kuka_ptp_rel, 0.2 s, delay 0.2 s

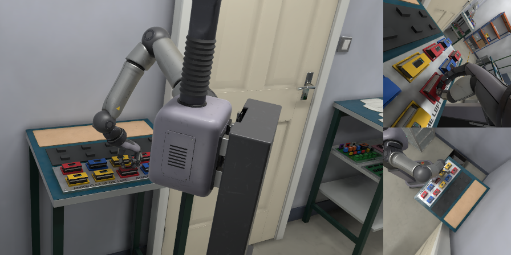R joints 126 38 15 124 103 69 12, 301 -268 896, 0 0 -100, -71 -71 0, 21, tips 13 23 104, 20 56 105, 5 56 105, -9 34 54. Torso joints 833. Base. Camera -163 882 1626, 21 -89 -41, -95 -28 13

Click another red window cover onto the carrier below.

PTP_REL {A1 1.63, A2 0.83, A3 -0.56, A4 -1.29, A5 0.72, A6 1.30, A7 -2.62}
GRIP(21.0)
